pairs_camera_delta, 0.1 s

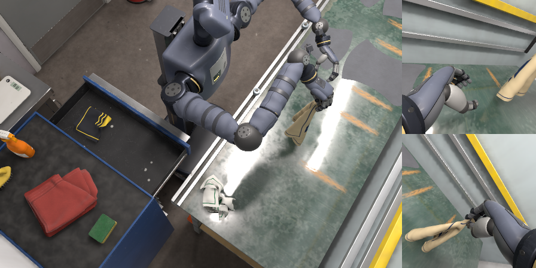R 435 -116 1317, 4 57 82, 92 29 -25, 0, tips 14 53 119, 23 53 124, 3 59 125, -12 51 122, -28 53 109. L 546 -258 1591, -34 88 33, -85 -44 29, 46, tips 15 -16 125, 21 -77 126, 4 -78 125, -13 -78 122, -27 -80 110. Base. Camera 1581, -2 -38 -92

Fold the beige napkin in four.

R: position x=-1 y=-3 z=-2 rotation rx=+0.7 ry=-2.2 rz=-7.2 thumb thumb_x=+7 thumb_y=+24 thumb_z=-17 index index_x=-4 index_y=-19 index_z=-10 middle middle_x=+1 middle_y=-14 middle_z=-6 ring ring_x=+0 ring_y=+0 ring_z=+0 little little_x=+0 little_y=+1 little_z=+0 | L: position x=+0 y=+0 z=+0 grip=+1 thumb thumb_x=+0 thumb_y=+0 thumb_z=+0 index index_x=+0 index_y=+0 index_z=+0 middle middle_x=+0 middle_y=+1 middle_z=+0 ring ring_x=+0 ring_y=+0 ring_z=+0 little little_x=+0 little_y=+0 little_z=+0 | base forward=+0 left=+0 turn_left=+0.0
